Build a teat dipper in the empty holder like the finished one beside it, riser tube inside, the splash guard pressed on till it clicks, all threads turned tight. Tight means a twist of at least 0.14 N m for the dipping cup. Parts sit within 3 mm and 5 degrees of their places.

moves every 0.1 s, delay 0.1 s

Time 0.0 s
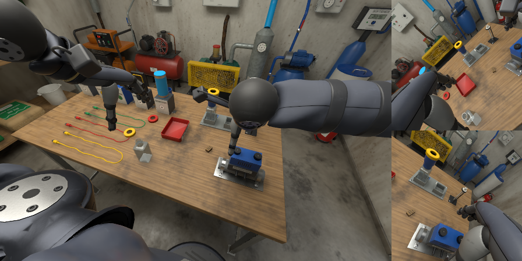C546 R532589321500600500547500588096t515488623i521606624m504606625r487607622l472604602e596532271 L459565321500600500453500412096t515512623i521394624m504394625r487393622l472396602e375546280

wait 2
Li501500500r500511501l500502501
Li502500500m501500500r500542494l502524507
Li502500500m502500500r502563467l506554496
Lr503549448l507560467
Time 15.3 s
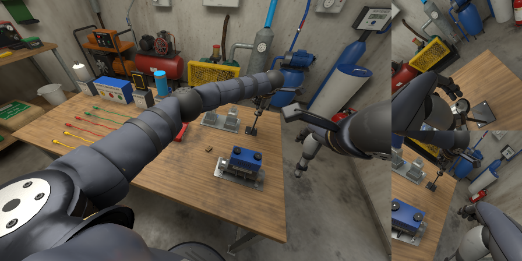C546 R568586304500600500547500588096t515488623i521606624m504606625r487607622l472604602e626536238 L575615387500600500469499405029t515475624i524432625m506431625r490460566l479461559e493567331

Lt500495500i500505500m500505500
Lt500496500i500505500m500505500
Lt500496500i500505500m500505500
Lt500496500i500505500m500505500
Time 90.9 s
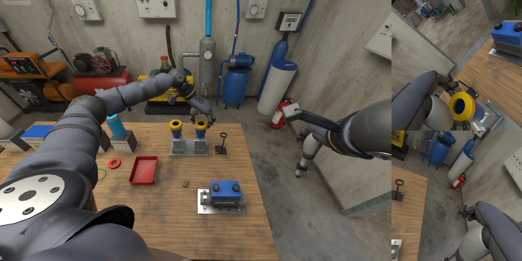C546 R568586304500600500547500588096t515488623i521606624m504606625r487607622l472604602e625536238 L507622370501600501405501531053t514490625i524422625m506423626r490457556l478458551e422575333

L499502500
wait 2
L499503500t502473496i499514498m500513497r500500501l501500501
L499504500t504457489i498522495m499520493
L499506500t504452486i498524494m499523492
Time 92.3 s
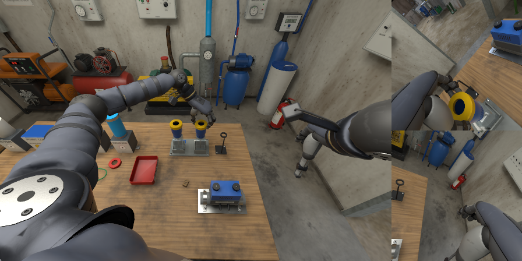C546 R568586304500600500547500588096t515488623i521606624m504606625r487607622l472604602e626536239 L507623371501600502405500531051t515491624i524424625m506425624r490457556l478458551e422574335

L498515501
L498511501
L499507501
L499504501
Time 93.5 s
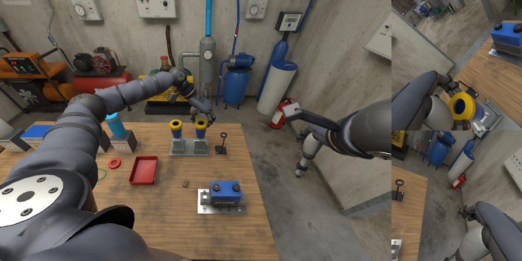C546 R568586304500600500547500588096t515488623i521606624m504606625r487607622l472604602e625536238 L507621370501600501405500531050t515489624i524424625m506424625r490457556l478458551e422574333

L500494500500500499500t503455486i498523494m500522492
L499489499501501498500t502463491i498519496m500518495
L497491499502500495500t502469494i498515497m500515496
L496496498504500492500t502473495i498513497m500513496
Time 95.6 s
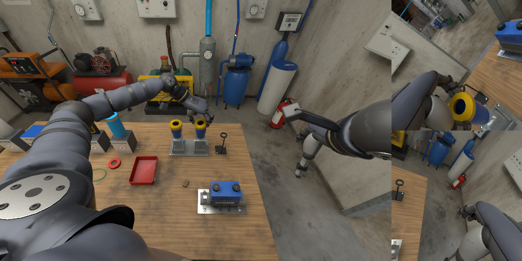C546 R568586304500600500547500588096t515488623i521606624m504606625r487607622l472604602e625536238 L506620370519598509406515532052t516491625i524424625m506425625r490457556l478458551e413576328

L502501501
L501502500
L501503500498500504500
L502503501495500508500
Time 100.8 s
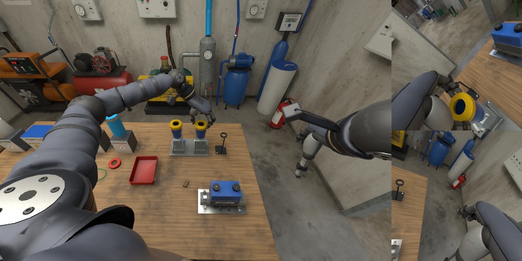C546 R568586304500600500547500588096t515488623i521606624m504606625r487607622l472604602e626536238 L507622370504600501405503531053t515493624i525424626m506424625r490457556l478458551e421575333

Lt500502500i500496500m500496500
Lt500504500i500492500m500492500r500501502l500500501
Lt500509500i499485500m500485500r500503503l501503503
Lt500510500i499484500m500484500r500502506l501502505
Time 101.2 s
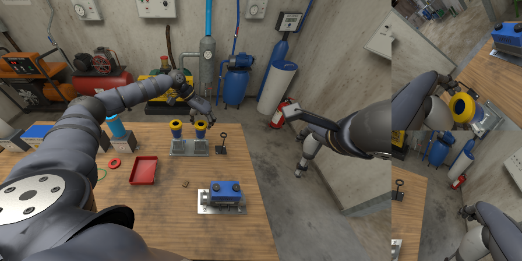C546 R568586304500600500547500588096t515488623i521606624m504606625r487607622l472604602e625536238 L507622370504600501405504531064t515496624i525417626m506417625r490458557l478459552e421575333

Lt500506500r500501504l501501503
Lt500501500l501500502
Lr500500502l500500502
Ll500500502
L500499500t500499500r500500502
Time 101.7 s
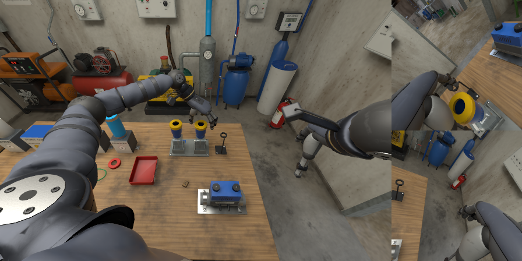C546 R568586304500600500547500588096t515488623i521606624m504606625r487607622l472604602e625536238 L507622370504600501405504531085t514504624i524403626m506404625r490460562l478461557e421575333

Lr500500502l501500502
L500495500r500500502
L500488499r500500502l500500502
L498480495l500500501
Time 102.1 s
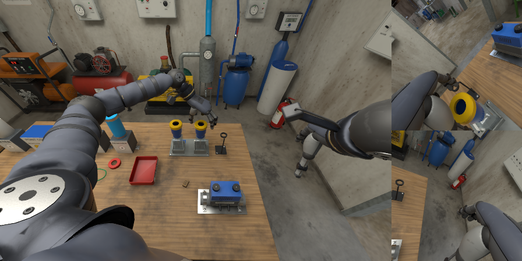C547 R568586304500600500547500588096t515488623i521606624m504606625r487607622l472604602e625536238 L507621370504600501405504531084t515503624i524403626m506404625r490460565l479461559e421575333

L495474489
L490473479500500501500e482485494
L484476468
L481479462499500502500
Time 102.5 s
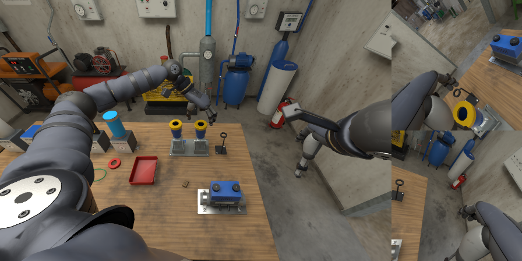C547 R568586304500600500547500588096t515488623i521606624m504606625r487607622l472604602e625536238 L504610363503600501405503531084t515503624i524403626m506404625r490460566l479461560e416571331

L481480460
L483482464499501502500
L486485469
L489488476499500501500
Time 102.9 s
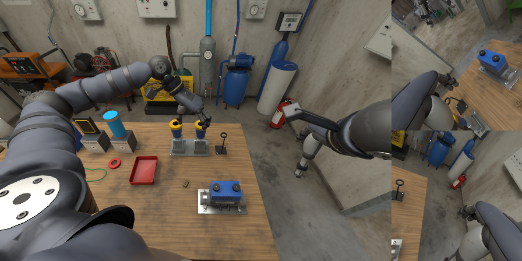C546 R568586304500600500547500588096t515488623i521606624m504606625r487607622l472604602e626536238 L496602347501600501405501531084t515503624i524403626m506404625r490460566l479461560e405566325

L492491483
L495495490
L498498496
hold
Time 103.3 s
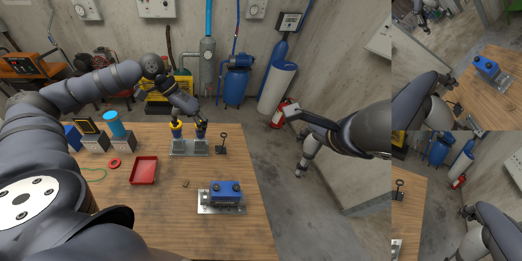C546 R568586304500600500547500588096t515488623i521606624m504606625r487607622l472604602e626536238 L493599341500600500405500531084t515503624i524403626m506404625r490460566l479461560e400564321

hold
hold
hold
hold
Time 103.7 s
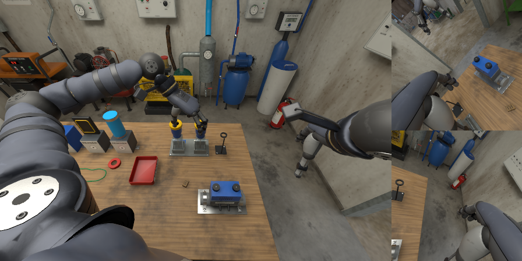C547 R568586304500600500547500588096t515488623i521606624m504606625r487607622l472604602e625536238 L493599341500600500405500531084t515503624i524403626m506404625r490460566l479461560e400564321

hold
hold
hold
hold
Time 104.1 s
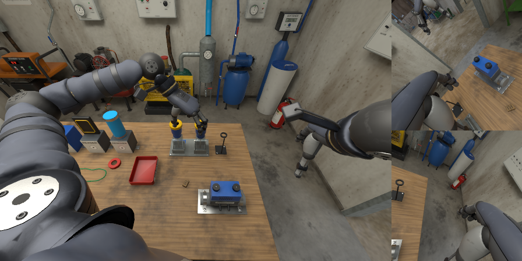C546 R568586304500600500547500588096t515488623i521606624m504606625r487607622l472604602e625536238 L493599341500600500405500531084t515503624i524403626m506404625r490460566l479461560e400564321

hold
hold
hold
hold
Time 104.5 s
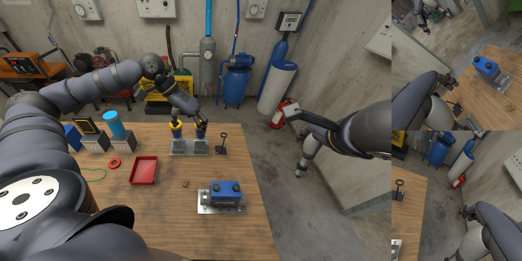C546 R568586304500600500547500588096t515488623i521606624m504606625r487607622l472604602e625536238 L493599341500600500405500531084t515503624i524403626m506404625r490460566l479461560e400564321

done
